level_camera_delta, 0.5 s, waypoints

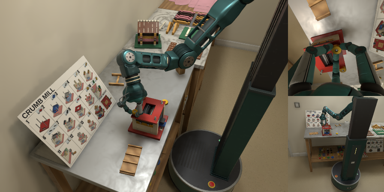R -40 705 641, -1 100 0, -44 0 90, 21, tips 0 -18 152, 18 10 152, -15 9 152. Base. Camera 1700, 0 69 72, 100 0 0

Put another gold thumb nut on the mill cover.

R500500498499570500485t501507497i491491495m506499498
